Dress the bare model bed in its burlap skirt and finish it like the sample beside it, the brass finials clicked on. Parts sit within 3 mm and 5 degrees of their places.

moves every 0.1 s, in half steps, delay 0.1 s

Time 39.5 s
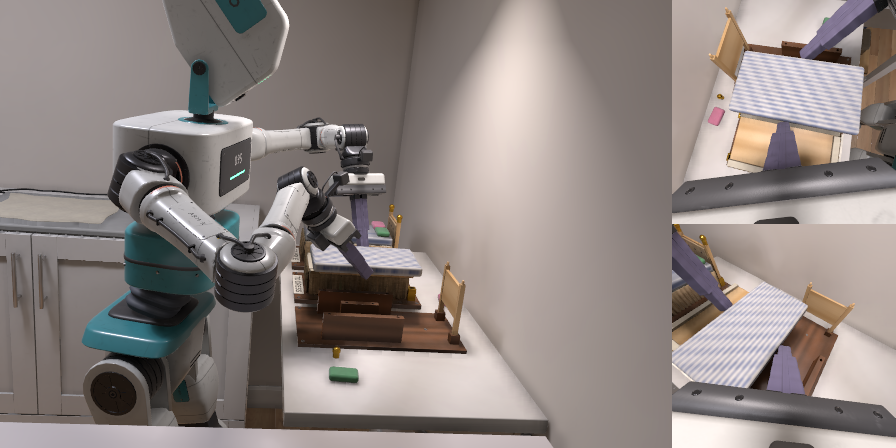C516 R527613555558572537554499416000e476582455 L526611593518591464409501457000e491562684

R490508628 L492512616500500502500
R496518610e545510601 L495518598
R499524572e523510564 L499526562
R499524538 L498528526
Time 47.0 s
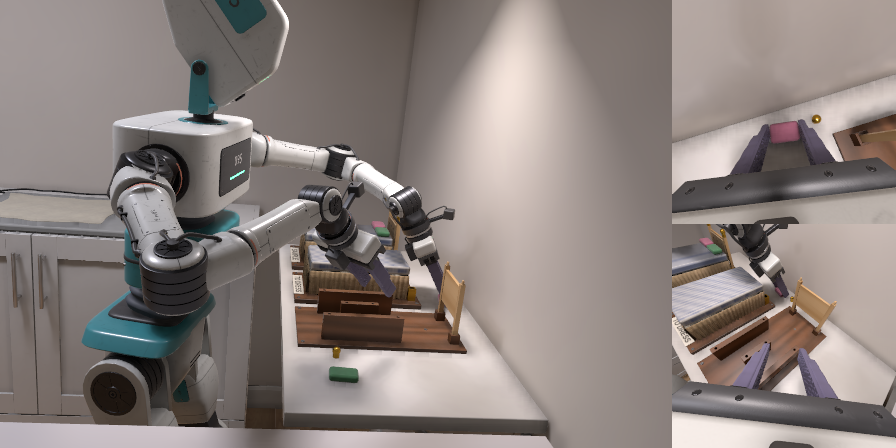C516 R532611531548571551573500431053e454578438 L582640596550586497494500400053e508574660

L478426510500498500500
L454414523500492502500e484456534
L430412533500484500500
L409424541502478500500
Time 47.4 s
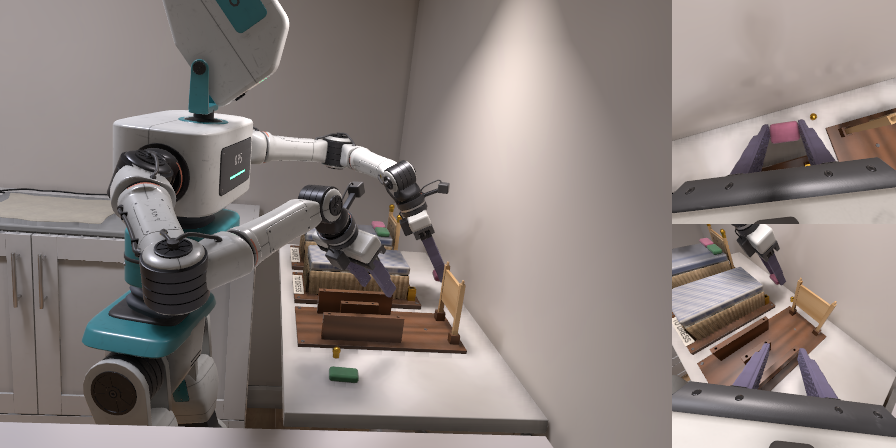C516 R532611532548571551573500432053e454578438 L576623599551586499498500400053e506567665

L395442545502480502500
L395460543500486502500
L414486533
L440506521
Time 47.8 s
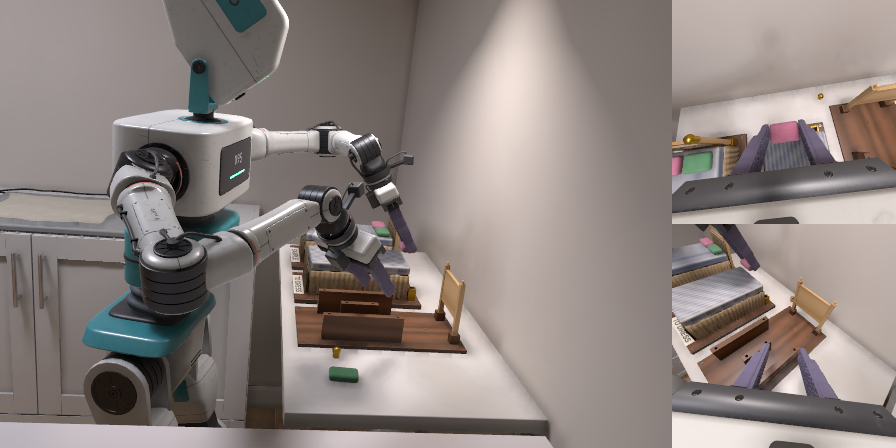C516 R532611532548571551573500432053e454578438 L554612608551586505510500400053e499562675

L470522508
L492528502e498502500
L500520500
L500506500
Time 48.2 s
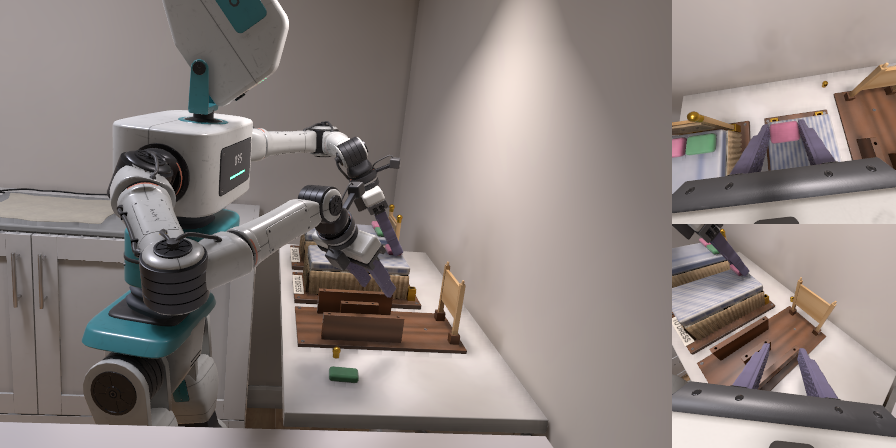C516 R532612531548571551573500431053e454578438 L548617610550586506510500401053e496563679

hold
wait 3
L498500500500500500514
hold
L500500500
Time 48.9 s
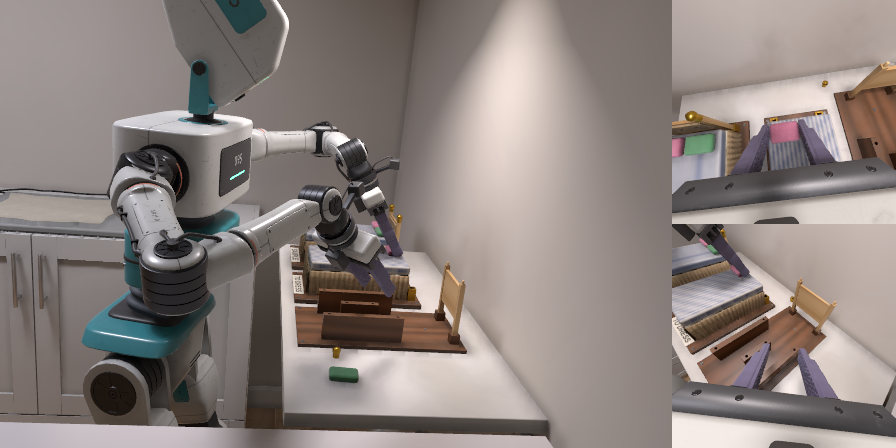C516 R532611531548571551573500432053e454578438 L548617610550586505510500401053e496563679

hold
hold
hold
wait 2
R498512484500508502500 L494480500
